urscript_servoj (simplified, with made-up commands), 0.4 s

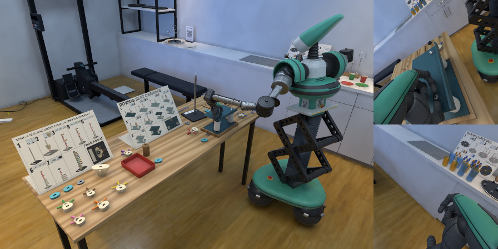R joints 116 78 -118 115 -134 63 -71, 546 -362 169, 27 22 -94, 64 -77 1, 34, tips 16 13 110, 15 80 110, 6 44 74, -10 40 66, -21 39 60. L joints -41 53 63 87 104 -98 -91, 236 584 120, -1 -1 -100, -50 86 0, 7, tips 18 -31 106, 22 -63 108, 6 -44 72, -10 -40 64, -21 -39 58. Torso joints 213. Base. Camera -1009 1512 940, 76 -43 -49, -49 -87 1
right: servoj([2.0169, 1.3630, -2.0642, 2.0151, -2.3407, 1.0915, -1.2405])
right: rq_move(165)
right: set_thumb([0.016, 0.013, 0.110])
right: set_index([0.015, 0.080, 0.110])
right: set_middle([0.006, 0.044, 0.074])
right: set_ring([-0.010, 0.040, 0.066])
right: set_little([-0.021, 0.039, 0.060])
left: servoj([-0.7074, 0.9279, 1.0948, 1.5134, 1.8145, -1.7028, -1.5865])
left: rq_move(237)
left: set_thumb([0.018, -0.031, 0.106])
left: set_index([0.022, -0.063, 0.108])
left: set_middle([0.006, -0.044, 0.072])
left: set_ring([-0.010, -0.040, 0.064])
left: set_little([-0.021, -0.039, 0.058])
set_torso([0.213])
set_base([0.000, 0.000, 0.0000])

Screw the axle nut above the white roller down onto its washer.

right: servoj([2.0187, 1.3648, -2.0632, 2.0174, -2.3402, 1.0935, -1.2416])
right: set_middle([0.006, 0.044, 0.075])
right: set_ring([-0.010, 0.040, 0.065])
right: set_little([-0.021, 0.039, 0.059])
left: servoj([-0.7444, 0.8429, 1.1534, 1.6007, 1.7898, -1.5881, -1.3937])
left: rq_move(233)
left: set_thumb([0.018, -0.030, 0.106])
left: set_index([0.019, -0.064, 0.108])
left: set_middle([0.006, -0.044, 0.073])
left: set_ring([-0.010, -0.040, 0.066])
left: set_little([-0.021, -0.040, 0.059])
set_base([0.000, 0.000, 0.0001])
